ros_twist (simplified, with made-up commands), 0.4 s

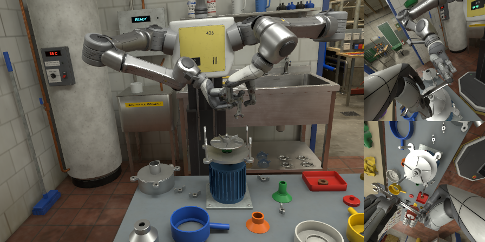R 517 135 348, 26 96 -1, -6 1 -100, 0, tips 17 44 133, 18 54 134, 7 49 68, -12 47 60. L 595 130 352, -18 2 -98, 14 99 0, 12, tips 16 -31 122, 18 -70 124, 7 -47 80, -11 -44 71. Base. Camera 1456 42 602, -94 -12 -32, -10 99 -7

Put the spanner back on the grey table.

right_twist: {linear: {x: 0.000, y: 0.000, z: 0.000}, angular: {x: 0.00, y: 0.00, z: 0.00}}
right_gripper: {position: 0.000}
right_thumb: {thumb_x: 0.000, thumb_y: 0.000, thumb_z: 0.000}
right_index: {index_x: 0.000, index_y: 0.000, index_z: 0.000}
right_middle: {middle_x: 0.000, middle_y: 0.000, middle_z: 0.000}
right_ring: {ring_x: 0.000, ring_y: 0.000, ring_z: 0.000}
left_twist: {linear: {x: -0.001, y: -0.001, z: -0.018}, angular: {x: 0.00, y: 0.00, z: 0.00}}
left_gripper: {position: 0.012}
left_thumb: {thumb_x: 0.000, thumb_y: 0.000, thumb_z: 0.000}
left_index: {index_x: 0.000, index_y: 0.000, index_z: 0.000}
left_middle: {middle_x: 0.000, middle_y: 0.000, middle_z: 0.000}
left_ring: {ring_x: 0.000, ring_y: 0.000, ring_z: 0.000}
cmd_vel: {linear: {x: 0.000, y: 0.000}, angular: {z: 0.000}}
